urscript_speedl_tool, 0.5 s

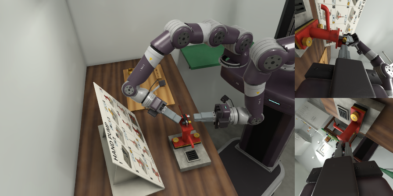R 65 662 620, 79 51 -34, -16 70 69, 12. L 144 661 622, -100 -1 0, 1 -100 1, 0. Base. Camera 815, -5 66 75, 100 8 0

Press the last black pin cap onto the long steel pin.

speedl(in_tool([-0.001, 0.001, -0.002, 0.00, -0.01, 0.00]), a=5) # right
rq_move(183) # right
speedl(in_tool([0.028, 0.024, -0.018, 0.19, 0.05, 0.08]), a=5) # left
rq_move(255) # left
set_base([0.000, 0.000, 0.000])
